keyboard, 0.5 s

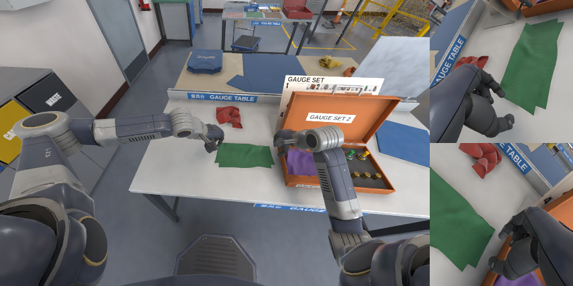R 269 524 372, 0 100 0, -11 0 99, 20, tips 15 22 124, 16 72 125, 6 43 74, -10 40 65, -22 39 59. L -1 511 374, 0 100 0, -74 0 -68, 19, tips 15 -22 124, 16 -68 125, 6 -43 74, -10 -40 66, -22 -39 60. Base. Head 5 52. Camera 606, 0 79 61, 100 0 0

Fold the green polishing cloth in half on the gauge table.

R> f18 s1 e3 x8 thumb -1 -7 2 index -1 6 2 middle 0 0 3 ring 0 0 2 little 1 -1 2 L> d17 f11 s14 e15 x2 thumb 0 5 2 index -2 -10 3 middle 0 0 2 ring 0 0 2 little 0 0 2
